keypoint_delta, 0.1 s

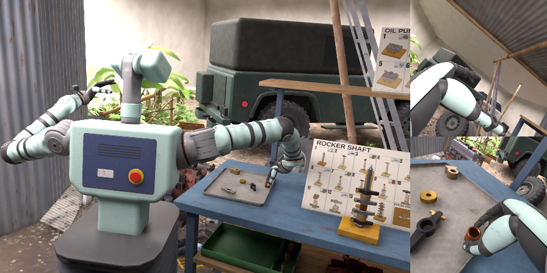R 325 607 1491, -39 92 2, 5 0 100, 18, tips 13 18 104, 13 59 106, 5 37 62. L -410 203 1545, 99 -15 7, 12 37 -92, 81, tips 13 10 103, 18 -89 104, 3 -89 105. Base. Camera 633, 1 26 97, 100 -5 0

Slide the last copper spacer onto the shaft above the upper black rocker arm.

R500504500501500505500501493t500504500i500494500m500500500 L500500500 B500500500
